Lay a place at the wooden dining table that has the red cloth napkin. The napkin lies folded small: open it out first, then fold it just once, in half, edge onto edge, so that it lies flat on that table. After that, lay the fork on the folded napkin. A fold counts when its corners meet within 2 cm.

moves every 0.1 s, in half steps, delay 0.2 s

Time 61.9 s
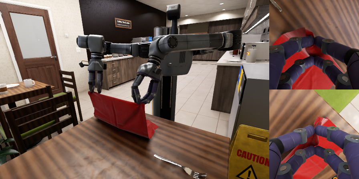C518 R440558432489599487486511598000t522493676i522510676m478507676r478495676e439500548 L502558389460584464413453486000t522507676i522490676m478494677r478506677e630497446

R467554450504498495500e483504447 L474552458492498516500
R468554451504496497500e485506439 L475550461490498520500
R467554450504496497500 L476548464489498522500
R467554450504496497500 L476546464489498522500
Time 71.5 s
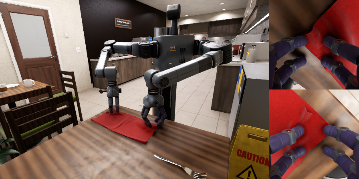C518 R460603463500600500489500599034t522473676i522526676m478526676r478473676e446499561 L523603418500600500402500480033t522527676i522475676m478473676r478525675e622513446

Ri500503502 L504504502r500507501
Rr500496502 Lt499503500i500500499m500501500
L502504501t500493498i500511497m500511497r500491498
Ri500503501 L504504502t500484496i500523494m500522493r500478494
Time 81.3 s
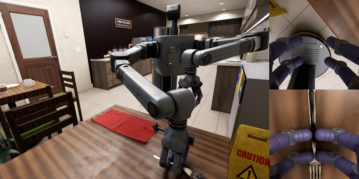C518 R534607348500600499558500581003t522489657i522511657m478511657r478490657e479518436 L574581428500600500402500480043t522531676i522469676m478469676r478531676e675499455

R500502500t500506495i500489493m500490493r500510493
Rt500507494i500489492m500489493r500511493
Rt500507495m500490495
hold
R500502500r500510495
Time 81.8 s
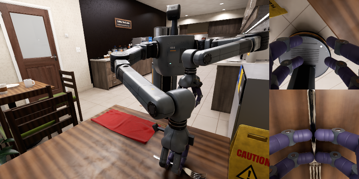C518 R534607348500600499558500581003t522488656i522510656m478510655r478490655e479518436 L574581428500600500402500480043t522531676i522469676m478469676r478531676e675499455

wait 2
R500494500502500501500
R500484500
R501476503
R497472505
R493458510
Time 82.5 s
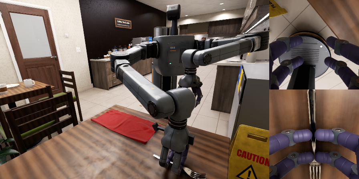C518 R534606348500600500558500581003t522488656i522510656m478509656r478490656e479518436 L574581428500600500402500480043t522531676i522469676m478469676r478531676e675499455

R488444516
R488446516
R490456515
R496476507
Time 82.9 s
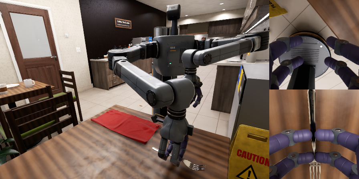C518 R532597350500600500558500581003t522488656i522510656m478509656r478490656e475514438 L574581428500600500402500480043t522531676i522469676m478469676r478531676e675499455

R499492502
R500500500
hold
R498500504
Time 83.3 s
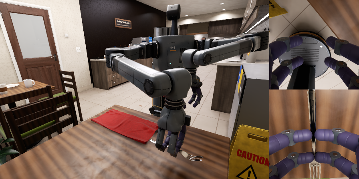C518 R531591352500600500558500581003t522488656i522510656m478509656r478490656e472512439 L574581428500600500402500480043t522531676i522469676m478469676r478531676e675499455

R489498517
R475500532
R460500554
R448500570
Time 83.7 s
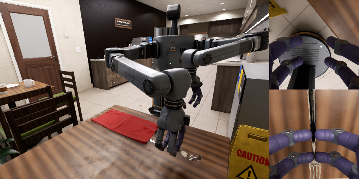C518 R530591354500600500558500581003t522488656i522510656m478509656r478490656e471512440 L574581428500600500402500480043t522531676i522469676m478469676r478531676e675499455

R441500580
R439500584
R441500585
R442500583
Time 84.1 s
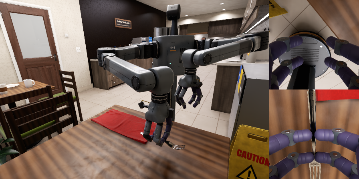C518 R520591368500600499558501581003t522488656i522510656m478509656r478490656e457511452 L574581428500600500402500480043t522531676i522469676m478469676r478531676e675499455

R439502584
R437502583
R439500584
R439500584
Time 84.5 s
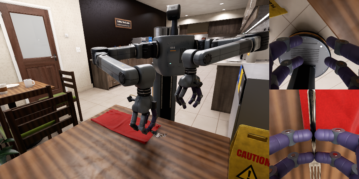C518 R507591386500600499558501581003t522488656i522510656m478509656r478490656e443510470 L574581428500600500402500480043t522531676i522469676m478469676r478531676e675499455

R439502584
R440502582
R444500577
R450502571e486494587
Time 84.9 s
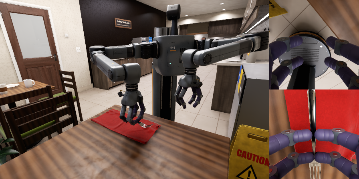C518 R493592404500600499558501581003t522488656i522510656m478509656r478490656e434508491 L574581428500600500402500480043t522531676i522469676m478469676r478531676e675499455

R459506556e493498568
R471514541i500488492m500491495e497500547
R479526530
R486536520
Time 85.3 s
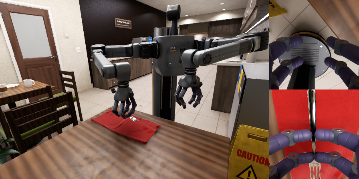C518 R482592420500600499558500581003t522488656i522510656m478509656r478490656e432506511 L574581428500600500402500480043t522531676i522469676m478469676r478531676e675499455

R492542512502500501500
R498542504
R500532500
R500522500
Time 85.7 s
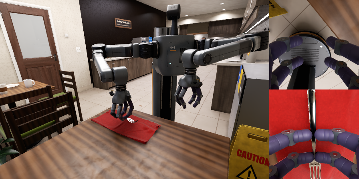C518 R479600425500600500558500581003t522488656i522510656m478509656r478490656e432505515 L574581428500600500402500480043t522531676i522469676m478469676r478531676e675499455

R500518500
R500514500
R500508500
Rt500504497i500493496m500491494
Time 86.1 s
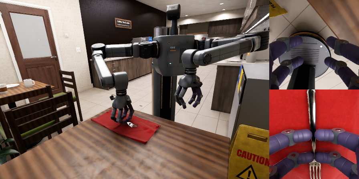C518 R479606425500600501558500581003t522488656i522510656m478509656r478490656e432505512 L574581428500600500402500480043t522531676i522469676m478469676r478531676e675499455

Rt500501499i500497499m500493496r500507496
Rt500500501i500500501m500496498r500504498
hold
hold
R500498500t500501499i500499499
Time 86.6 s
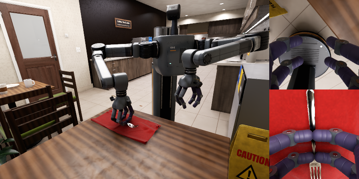C518 R479607425500600500558500581000t522490655i522507654m478509656r478490656e432505512 L574581428500600500402500480043t522531676i522469676m478469676r478531676e675499455

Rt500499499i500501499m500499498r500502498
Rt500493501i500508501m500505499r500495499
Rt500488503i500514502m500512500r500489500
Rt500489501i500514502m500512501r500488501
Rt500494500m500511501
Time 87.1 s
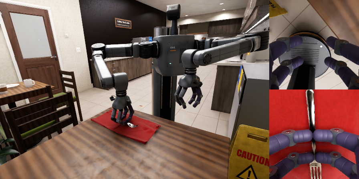C518 R479607425500600500558500581002t522488655i522509654m478510655r478490655e432505512 L574581428500600500402500480043t522531676i522469676m478469676r478531676e675499455

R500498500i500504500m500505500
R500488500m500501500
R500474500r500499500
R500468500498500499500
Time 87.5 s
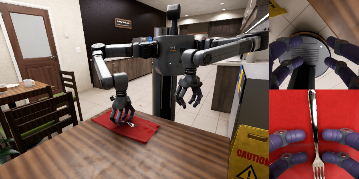C518 R479606424500600501558500581026t522477656i522522656m478524656r478478656e432505512 L574581428500600500402500480043t522531676i522469676m478469676r478531676e675499455

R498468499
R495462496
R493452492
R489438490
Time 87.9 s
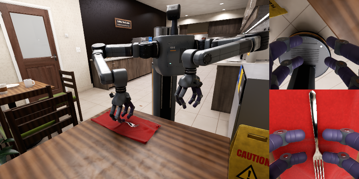C518 R478600424500600500558500581026t522477656i522523656m478523656r478477656e432505515 L574581428500600500402500480043t522531676i522469676m478469676r478531676e675499455

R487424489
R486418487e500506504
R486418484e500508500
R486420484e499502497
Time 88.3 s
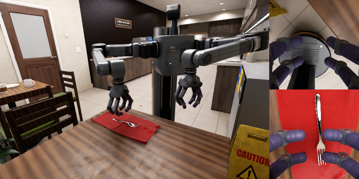C518 R476587422500600499558500581026t522477656i522523656m478523656r478477656e432504518 L574581428500600500402500480043t522531676i522469676m478469676r478531676e675499455

R488426488e500502491
R491442491
R494462495
R497480496
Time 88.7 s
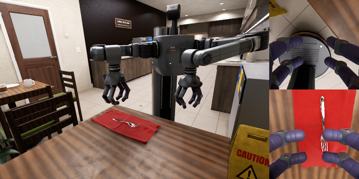C518 R473569419500600499558500581026t522477656i522523656m478523656r478477656e432505517 L574581428500600500402500480043t522531676i522469676m478469676r478531676e675499455

hold
hold
hold
hold
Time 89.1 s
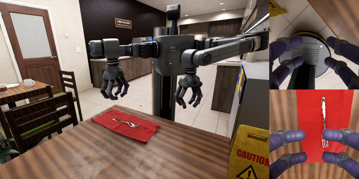C518 R472564418500600500558500581026t522477656i522523656m478523656r478477656e432505516 L574581428500600500402500480043t522531676i522469676m478469676r478531676e675499455

hold
hold
hold
hold
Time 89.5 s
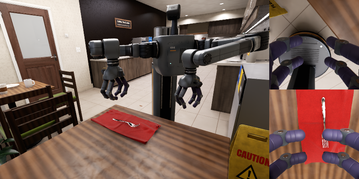C518 R472564418500600500558500581026t522477656i522523656m478523656r478477656e432505516 L574581428500600500402500480043t522531676i522469676m478469676r478531676e675499455

hold
hold
hold
hold
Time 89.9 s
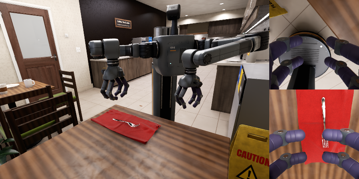C518 R472564418500600500558500581026t522477656i522523656m478523656r478477656e432505516 L574581428500600500402500480043t522531676i522469676m478469676r478531676e675499455

done
